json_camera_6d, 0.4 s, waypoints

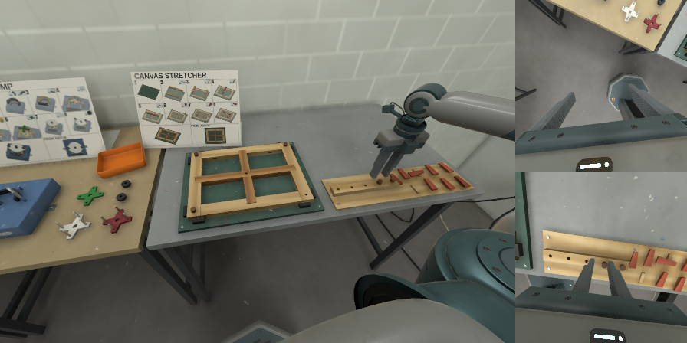R 411 6 693, -1 70 72, 98 -12 12, 33. L -514 184 187, 1 70 72, 75 -48 45, 128. Base. Head -25 46. Camera 565, 0 -69 -72
{"right": {"position": [0.411, 0.006, 0.693], "rotation": [-0.173, -0.708, 0.685, 0.985, -0.120, 0.124], "gripper": 0.033}, "left": {"position": [-0.514, 0.184, 0.187], "rotation": [-0.658, -0.539, 0.526, 0.753, -0.476, 0.455], "gripper": 0.128}, "base": [0.000, 0.000, 0.000], "head": [-0.435, 0.801]}

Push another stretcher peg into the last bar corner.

{"right": {"position": [0.423, 0.015, 0.691], "rotation": [-0.173, -0.704, 0.689, 0.985, -0.121, 0.123], "gripper": 0.033}, "left": {"position": [-0.514, 0.183, 0.187], "rotation": [-0.658, -0.539, 0.526, 0.753, -0.477, 0.453], "gripper": 0.128}, "base": [0.000, 0.000, 0.000], "head": [-0.435, 0.802]}
